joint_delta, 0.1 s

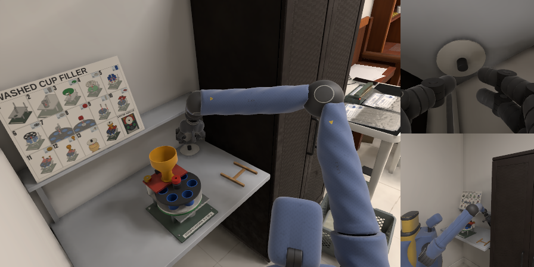R joints 137 5 -111 88 -61 19 90, 837 195 107, 49 16 -85, -1 98 18, 26, tips 0 -26 176, 15 22 177, -15 23 177. Torso joints 227. Base. Camera -269 180 838, 84 -3 -54, -10 -99 -10

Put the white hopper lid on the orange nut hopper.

R480478489476483477543504t500499500i500502501m500502501 B500500500
